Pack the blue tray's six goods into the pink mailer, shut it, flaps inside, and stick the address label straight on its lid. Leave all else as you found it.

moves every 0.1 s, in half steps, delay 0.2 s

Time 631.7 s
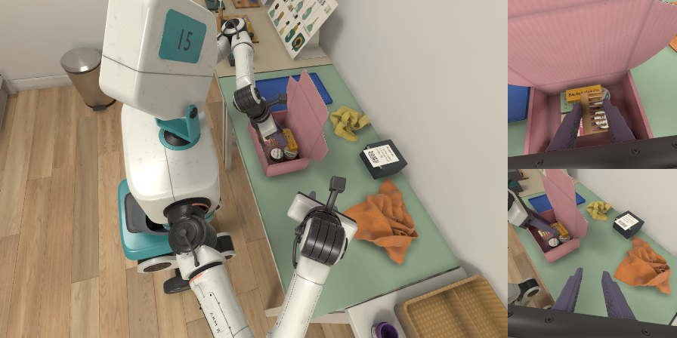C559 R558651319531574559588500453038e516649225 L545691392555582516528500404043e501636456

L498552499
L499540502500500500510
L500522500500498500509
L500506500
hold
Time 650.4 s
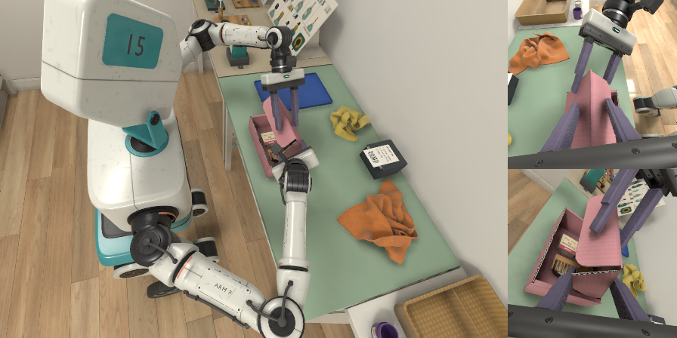C559 R551680379516557580580444524064e528647251 L544667390522578442408497461052e469642465

hold
hold
L502508501
hold
R501494488
R499482465
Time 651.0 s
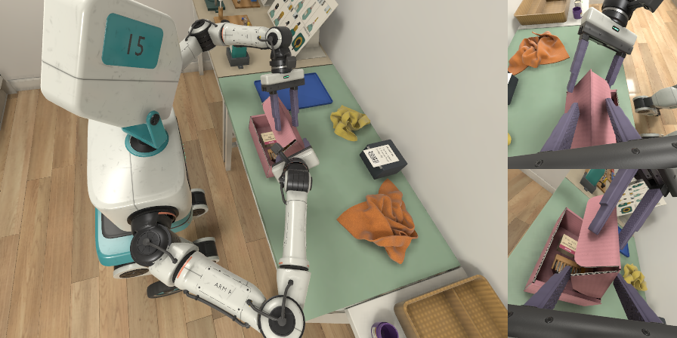C559 R551680380516558580580445524084e528646252 L543667390522578442408498461053e469642465

R506472448499498502500
R518464443497492503500
R539472469495484505500
R561492519493478504500
R575506553490474506500
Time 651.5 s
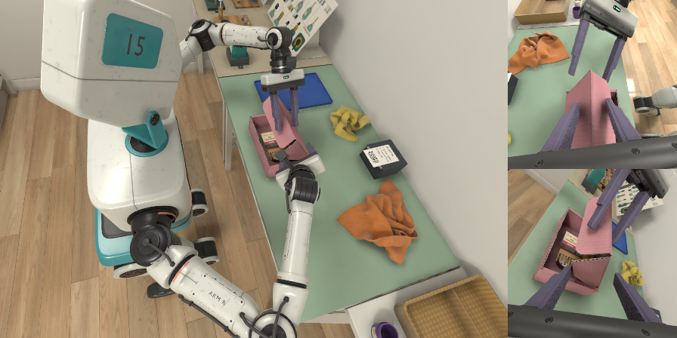C559 R553674369513559580580446527084e524647244 L543667390522579442408497461053e469642465

R575510560490474506500
R568510556491478504500
R555510548493482502500
R549510542493484502500
R545514541493486502500
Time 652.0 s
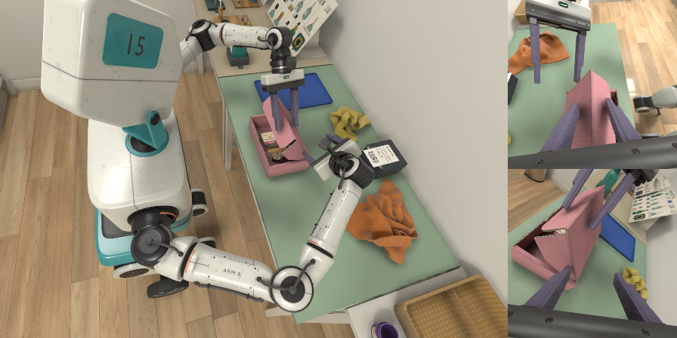C559 R572674381489566574573454551084e536648276 L544667389522579442408497461052e469642465

R531526552496490501500
R519544561496492499500
R503556565496496499500
R487562565
R480558552 L498508499503498497500e490494506
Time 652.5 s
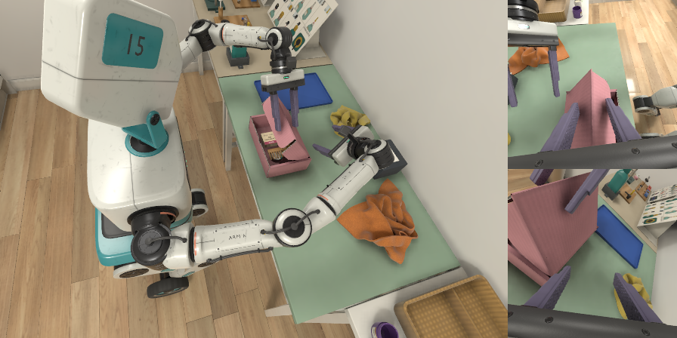C559 R580680394479569570567458562084e536648302 L544667389522579442408497461052e469642465

R476540535 L492514498505498489500
R481520518500500500500 L487522494507498483500
R493510504 L483528495508500477500
L481534495509500474500
R500502500 L479538494510500470500
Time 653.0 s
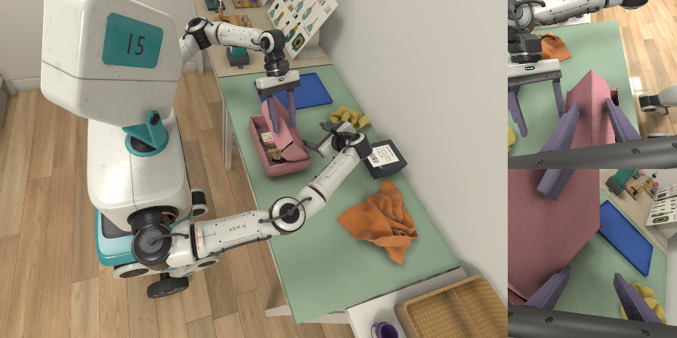C559 R574693406479569569567459562084e535654308 L541670389531578446409509460052e463643469

L481540495510500470500
L483542495510500470500
L486540496510500472500
L490534499507500475500
L492528500505500481500
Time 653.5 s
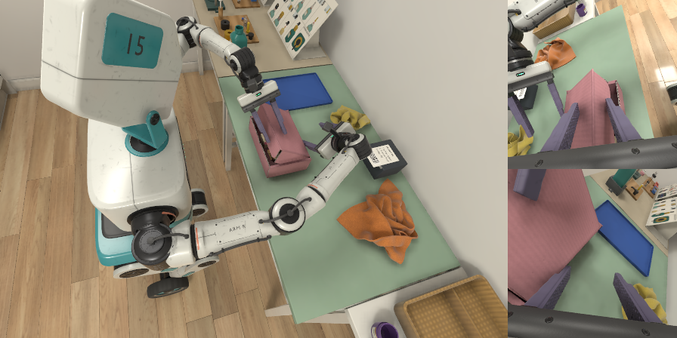C559 R574693406479569569567459562084e535654308 L536678387552571452415537462053e453647475

L494522500506500487500
L496516499502500501505
L494510498495500517500
L492506498492500531500
L492504498491500535500e523482490
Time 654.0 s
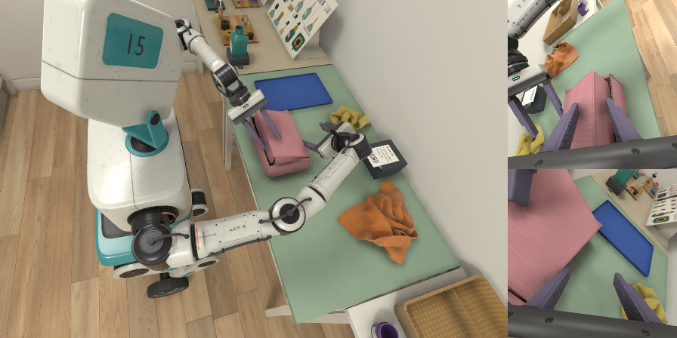C559 R574693406479569569567459562084e535654308 L534685386563564455422552464053e448651477

L492506498491500533500
L492512498490500530500
L493516496491500526500
L491520495495502519500
L493522496497502512500
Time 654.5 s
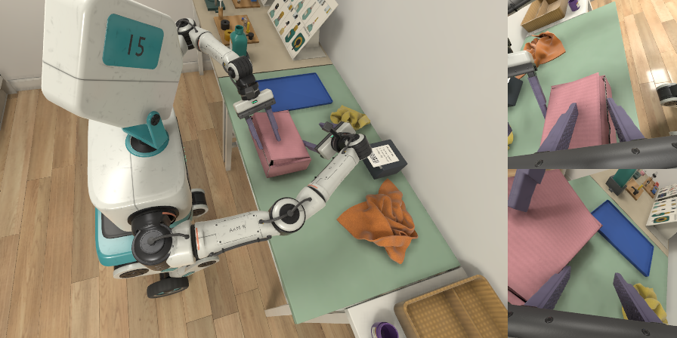C559 R574693406479569569567459562084e535654308 L532686386543575449411524461058e453649475

L494524498498500506500
L496522499
L498516499
L498512499
hold
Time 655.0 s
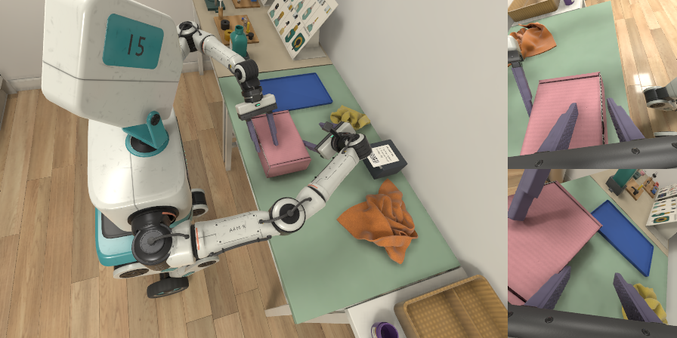C559 R574693406479569569567459562084e535654308 L531692385535577447409514461058e455651474

hold
R508480488502506509500 L498492499
R513458475504514516497 L503474505501500504476
R518446465504518522500 L518462524498498506500
R521446462505520528487 L529468547500496508460
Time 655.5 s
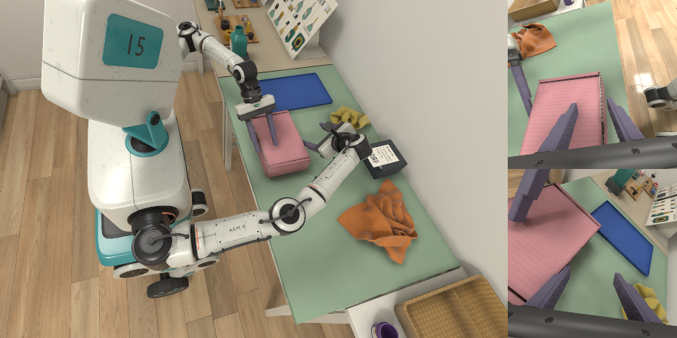C559 R575690404478568570570461559084e535653305 L530691386535577447409514461058e455650474

R525456463506524533500 L538482564499494510460
R528470464507528535479 L543490570499494512460
R534486466509534542500 L543494570499494512460
R538498467510538548479 L540496565499494510500e517492492
R540504467509538550500 L532498550500494508500e512488493
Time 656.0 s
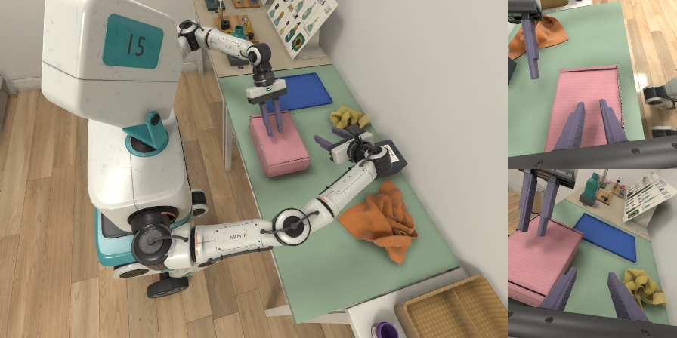C559 R581678395477559578589480541050e537652299 L539685399531579447410506457019e456649474

R542502468512538549500 L522498535501496504500e510494494
R542504466510540548500e503522451 L510498517501498502500
R542502466509540550500e499520450
R542504468511540551500e499520452
R541506470512540549500e497522449
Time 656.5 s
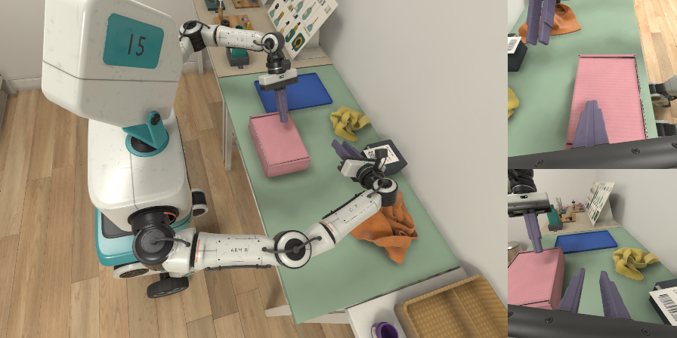C559 R594678385487540591596528502029e538659285 L546684411527581448411500454000e460648472

R539502469510538548500
R539502469510538548500
R539506471509540550500
R537504471509540550500
R538506469510540548500
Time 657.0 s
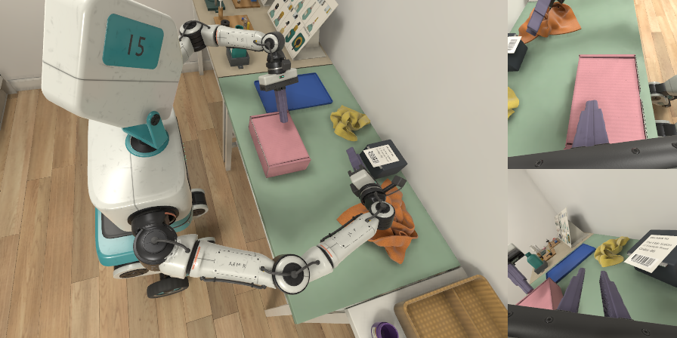C559 R604679377504530595571566476029e536663275 L546684411527581448411500454000e459648472

R538506469512540549500
R538506469511540551500
R537508471509538550500
R537518479509534544500
R534528490507530535500
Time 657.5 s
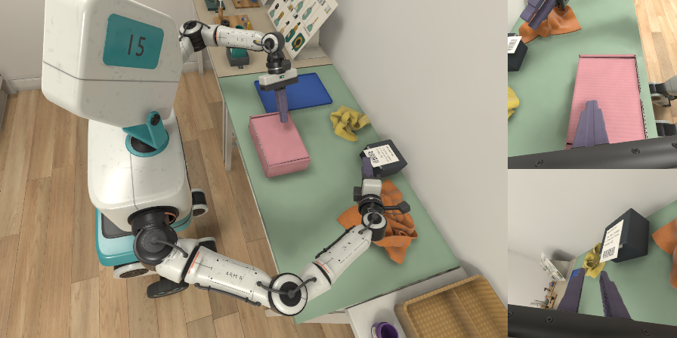C559 R615681368528528592520592466029e534662264 L546684411527581448411500454000e459648472

R526534505502518521500
R516532517500506508500
R507522514
hold
R500500500
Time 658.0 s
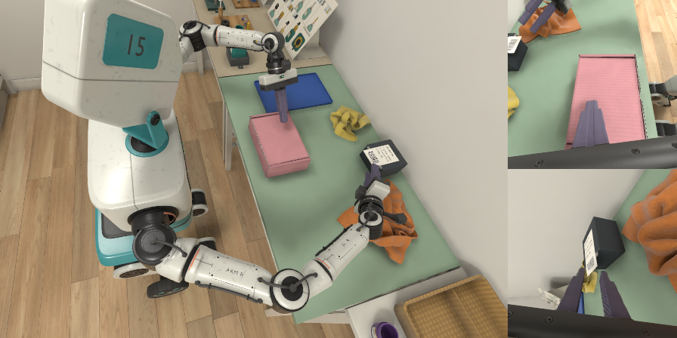C559 R622688367538533586486594470029e535661267 L546684411527581448411500454000e459648472

hold
hold
hold
R507506514
R513512528500498500500
R515516535
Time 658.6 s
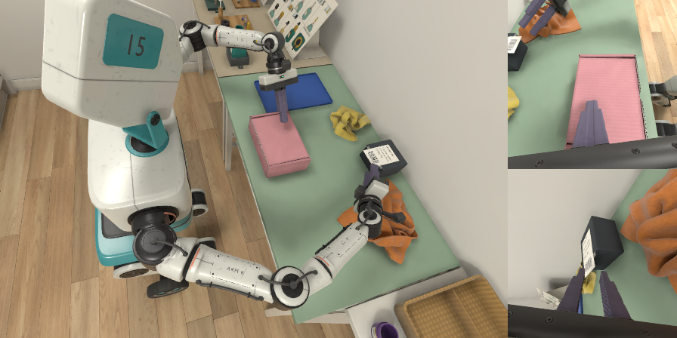C559 R623690369539533586487594470029e535661269 L546684411527581448411500454000e460648472

R515512535
R514510531
R512508526
R507504514
hold
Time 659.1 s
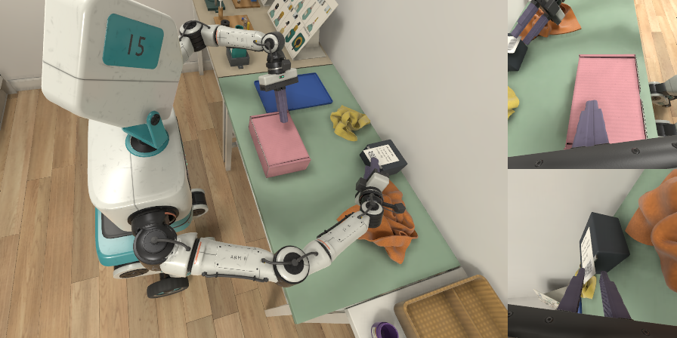C559 R627693377537533587487594470029e537664280 L546684411527581448411500454000e460648472

hold
R500500500500500500470
hold
hold
hold
hold
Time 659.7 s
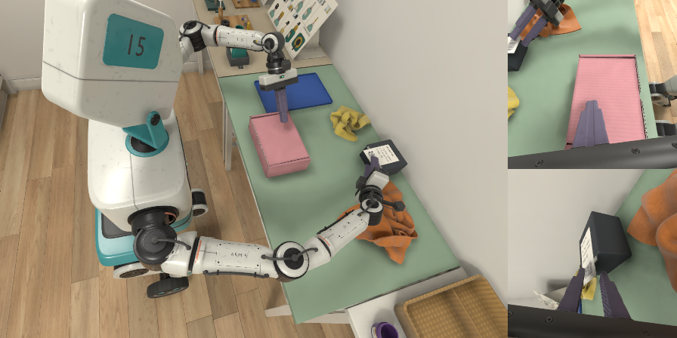C559 R627693379538533587487594470014e537664282 L546684411527581448411500454000e459648472

hold
R500516500498500501500
hold
hold
R491494495
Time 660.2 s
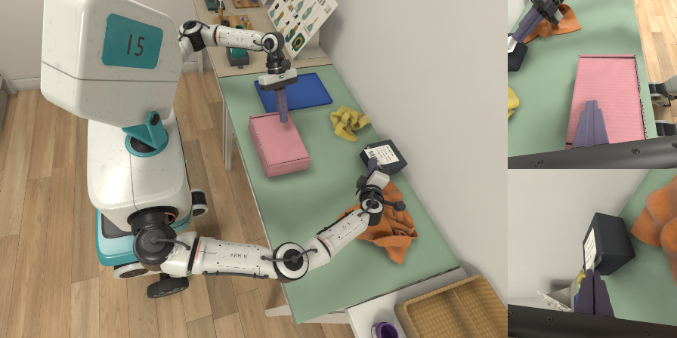C559 R627691379538531587488595472001e537665282 L546684411527581448411500454000e459648472

R481472493
R463452492
R452446495500500500500
R431460504502500501500
R410476511504500501500
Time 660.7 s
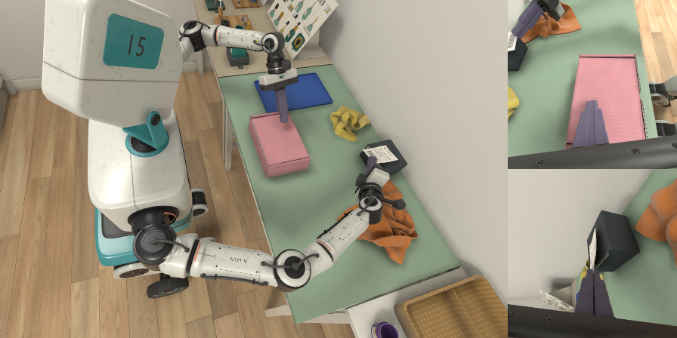C559 R623685377538532587487595471000e537660275 L546684411527581448411500454000e459648472

R399484514506498500500
R398490518508498500500
R399492520508500500500
R399494522506500500500
R399496522506498500500
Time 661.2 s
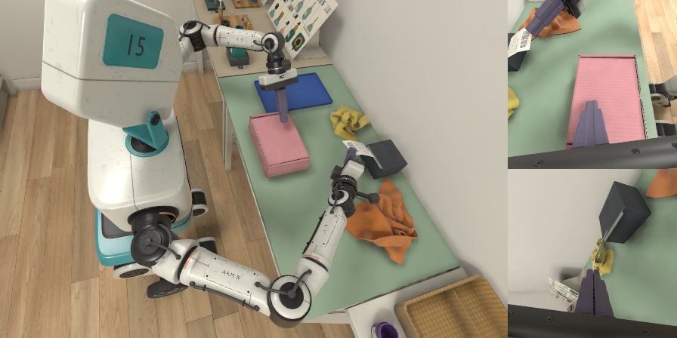C559 R596678381539526588487596477000e531644258 L546684411527581448411500454000e459648472

R399500522509498498500
R399500520509500498500
R399500520506500500500
R401500523506500500500
R402500523506500500500
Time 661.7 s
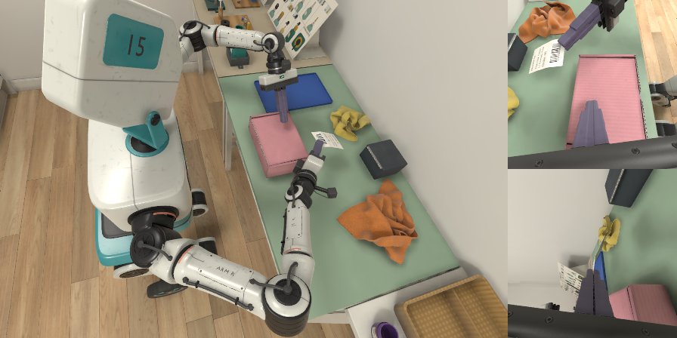C559 R568677386540519590489598484000e528632259 L546684411527581448411500454000e460648472

R404506524509500498500
R408510525509500498500
R428512522506500500500
R452510516504500499500e514508541
R477506508
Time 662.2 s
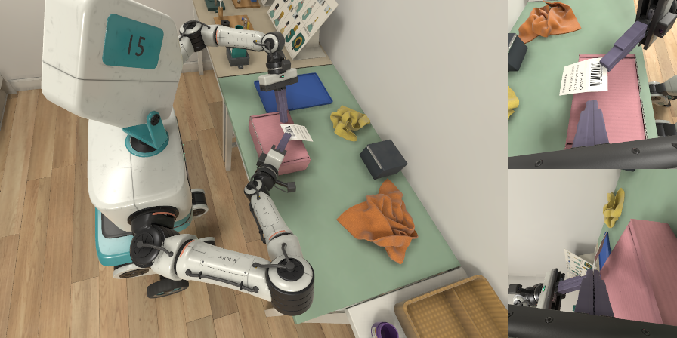C559 R544678392541513590489599491000e531631268 L546684411527581448411500454000e460648472

R486500507
hold
hold
R496506499498500508500 L501496502
R488516497496498515500 L506490502500502500500
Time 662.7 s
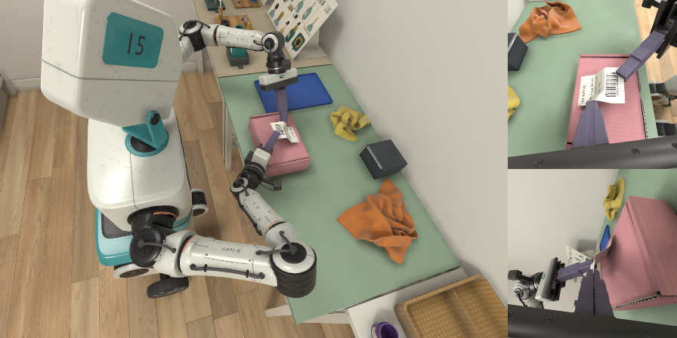C559 R537680394541511590489599493000e532632273 L546684411527581448411500454000e459648472

R484520498495498519500 L513492481501510498500
R485518496494498521500 L522498456503518497500
R486514496496498515500 L527502445503522497500
R493510496497500510500 L525504447503522497500
L515516467502514499500
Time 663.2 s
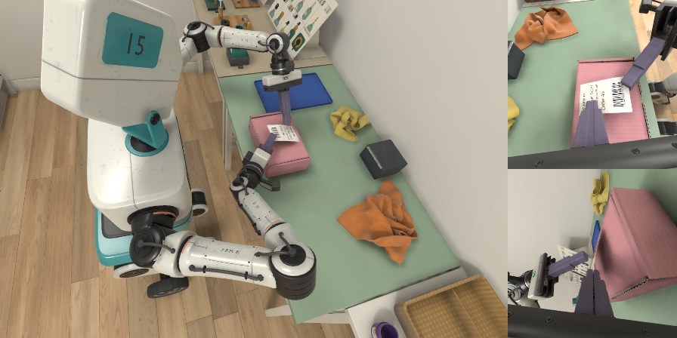C559 R534684393538521590475596488000e532631272 L550683405523581447407502463000e468647467

R498500499 L505526489
L500530500
L499528502
L500522500
L500518500
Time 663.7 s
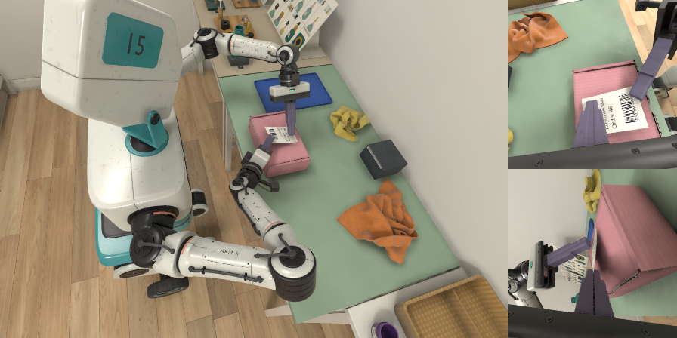C559 R533685393537523590472595488000e532631272 L552688399519582446404503471000e472650465

hold
hold
R500500500500500500516
hold
hold
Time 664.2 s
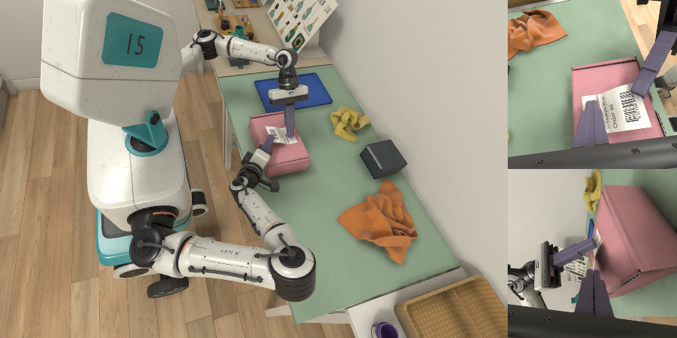C559 R533685393537523590472595488000e532631272 L552690399520582445404503471000e471650465

hold
hold
hold
R499500498
R489494489
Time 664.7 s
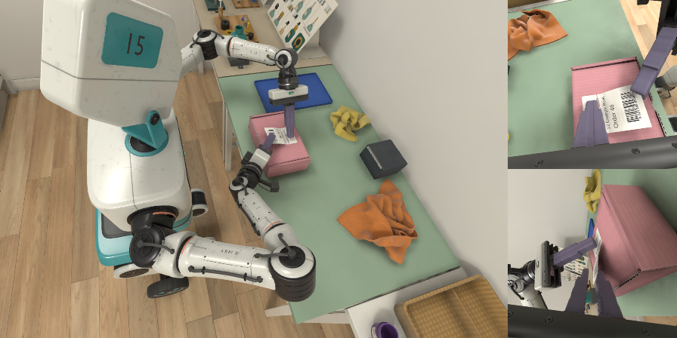C559 R533685393537523590472595488016e532631272 L552690399520581445404503471000e471650465

R477488477498498499500e488482482
R470474473495492495500e475462468
R472460474493486488504
R482452476492482483500
R492450477488478482520
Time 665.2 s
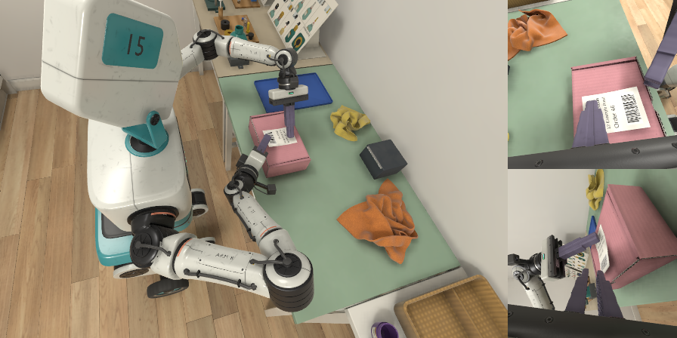C559 R527679387533524591477596483016e527624265 L552690399520581445404503471000e472651465

R505454472487474478500 L499502502
R517458467486472475540 L498494501
R523462461484470475500 L483488495
R526462459485468473505 L466488489
R528464458485470473500 L459498489
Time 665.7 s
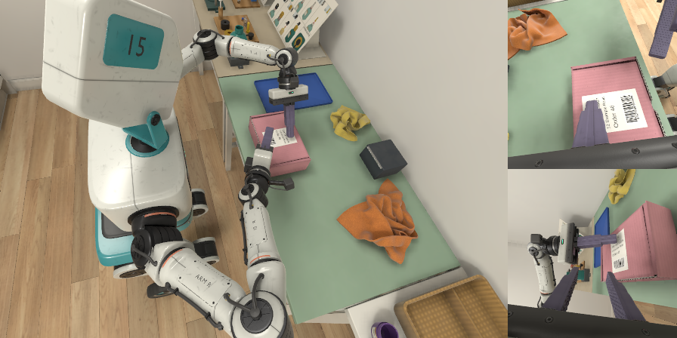C559 R529666378516530594505595469056e512618245 L551689398519582446404503471000e471650465

R528468460484470475500 L463510490
R522472466487474478500 L477516494
R516482471490482485500 L492516498
R509490484494490492500 L501510498
L500508500
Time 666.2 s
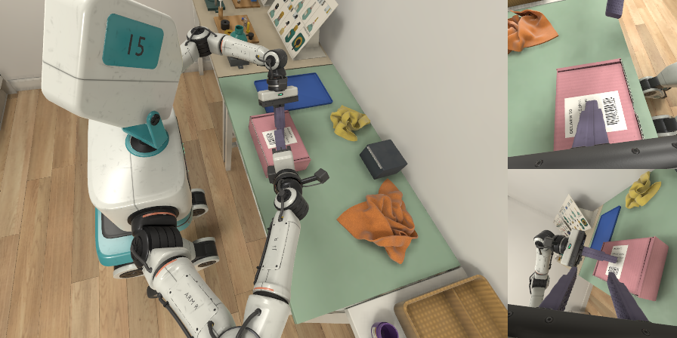C559 R535658368501539592533587462060e508622237 L543691396520582446405503470000e466651469

L500500500e501488498
L500492500e503486497
L501488498
L501488498500500500540
L500494500500500500540
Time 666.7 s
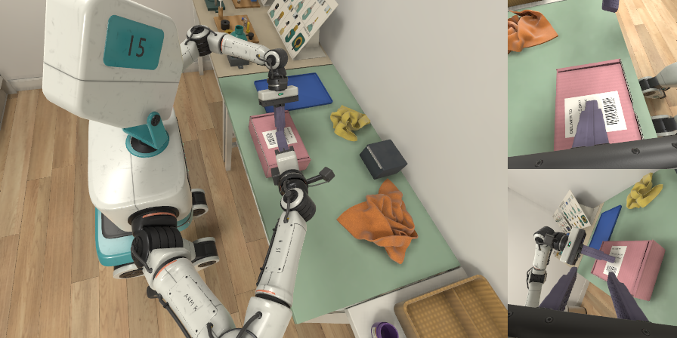C559 R536657367499541591535585462060e508623236 L543689396519582446405503470000e466650469

L500498500500500500540
L500500500500500500540
L500502500500500500532
hold
hold
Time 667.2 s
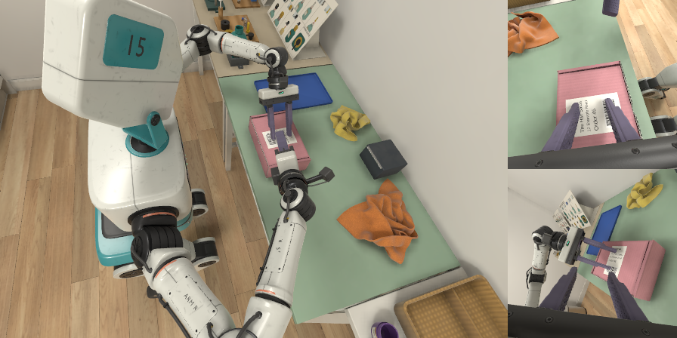C559 R536657367499541591535585462060e508623236 L543688396519582446405503470061e466649469

L500506500
L500512500
L500516500
L500516500
L500512500
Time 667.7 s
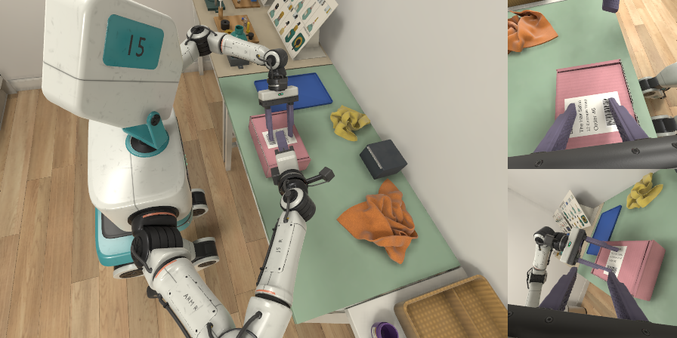C559 R536657367499541591535585462060e508623236 L543690396519582446405503470064e466650469

hold
R502502501
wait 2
L499488504
L497464512502500501517
L489444534
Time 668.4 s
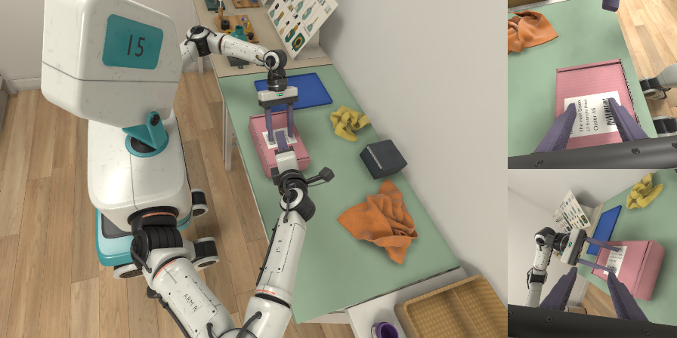C559 R536657367499541591535585462060e508623236 L543691396520581445405503470064e465650469

L479440563500500500526
L473442578
L473448578
L479460563
L484474543
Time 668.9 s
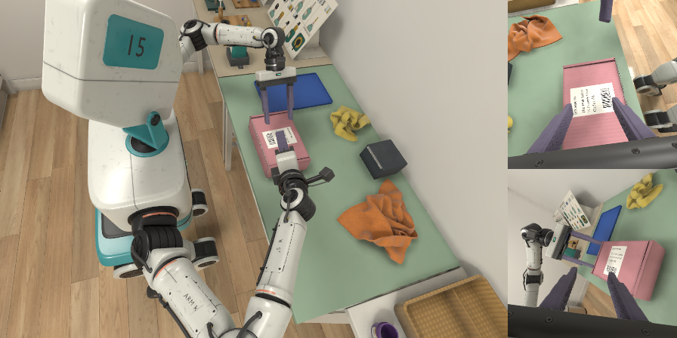C559 R536657367499541591535585462060e508623236 L538676411520582446405503470090e458646473

L492488521
L498496506
hold
hold
hold
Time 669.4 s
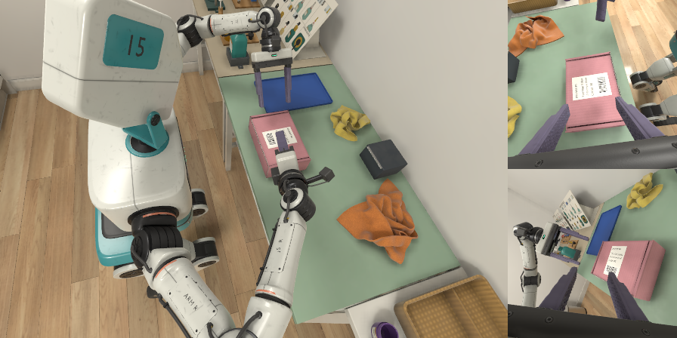C559 R536657367499541591535585462060e508623236 L535671419519582446405503470090e455645473

hold
hold
hold
hold
hold
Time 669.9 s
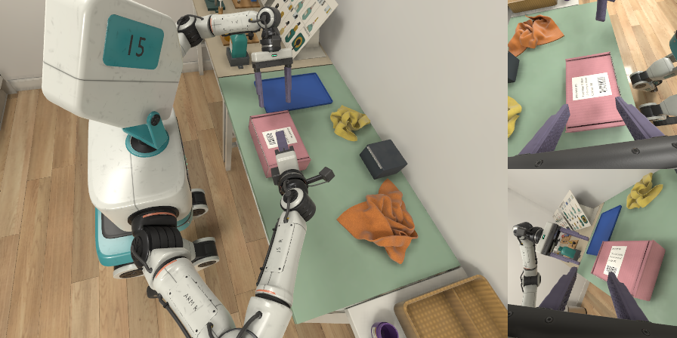C559 R536657367499541591535585462060e508623236 L535671419519582446405503470090e455645473

hold
hold
hold
hold
hold
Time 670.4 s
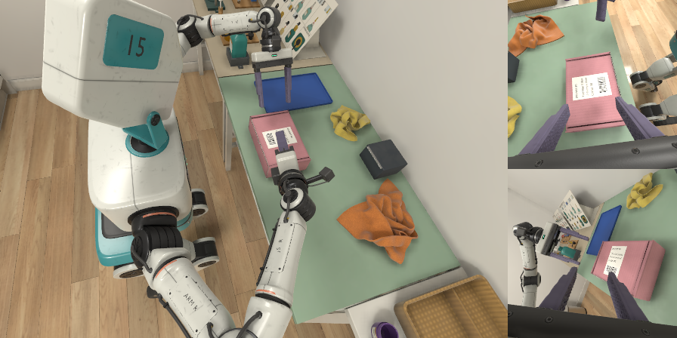C559 R536657367499541591535585462060e508623236 L535671419519582446405503470090e455645473

done
